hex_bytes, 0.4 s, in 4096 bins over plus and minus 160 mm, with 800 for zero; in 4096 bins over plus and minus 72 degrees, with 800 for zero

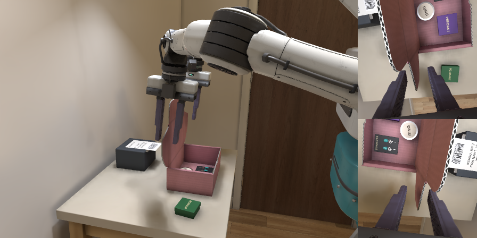R 36 258 979, -9 100 3, -96 -10 25, 40. L -29 258 727, -10 99 3, 96 10 -25, 40. Base. Camera 1258, 0 27 96, 100 -2 0

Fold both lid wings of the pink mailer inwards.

802809807800800800F708007FE806800800800F6D800800800
